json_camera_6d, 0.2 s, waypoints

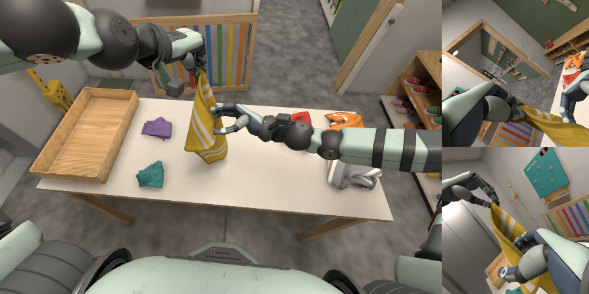R -16 -60 486, -95 29 -9, -29 -81 50, 44, tips 12 11 105, 18 68 105, 3 67 105, -10 68 102. L -45 -166 425, 19 24 95, -55 83 -10, 0, tips 13 -32 106, 17 -45 106, 2 -40 107, -11 -38 102. Base. Head 5 58. Camera 687, 0 -53 -85
{"right": {"position": [-0.016, -0.060, 0.486], "rotation": [-0.076, -0.504, -0.860, -0.293, -0.813, 0.503], "gripper": 0.044, "thumb": [0.012, 0.011, 0.105], "index": [0.018, 0.068, 0.105], "middle": [0.003, 0.067, 0.105], "ring": [-0.010, 0.068, 0.102]}, "left": {"position": [-0.045, -0.166, 0.425], "rotation": [0.813, 0.503, -0.292, -0.550, 0.829, -0.102], "gripper": 0.000, "thumb": [0.013, -0.032, 0.106], "index": [0.017, -0.045, 0.106], "middle": [0.002, -0.040, 0.107], "ring": [-0.011, -0.038, 0.102]}, "base": [0.000, 0.000, 0.000], "head": [0.089, 1.014]}

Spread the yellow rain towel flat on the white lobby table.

{"right": {"position": [-0.016, -0.061, 0.486], "rotation": [-0.076, -0.504, -0.860, -0.292, -0.814, 0.503], "gripper": 0.044, "thumb": [0.013, 0.012, 0.105], "index": [0.018, 0.067, 0.105], "middle": [0.003, 0.067, 0.105], "ring": [-0.010, 0.067, 0.102]}, "left": {"position": [-0.046, -0.166, 0.425], "rotation": [0.811, 0.498, -0.306, -0.549, 0.829, -0.105], "gripper": 0.000, "thumb": [0.016, -0.067, 0.088], "index": [0.016, -0.026, 0.098], "middle": [0.005, -0.029, 0.100], "ring": [-0.011, -0.038, 0.102]}, "base": [0.000, 0.001, 0.000], "head": [0.089, 1.014]}
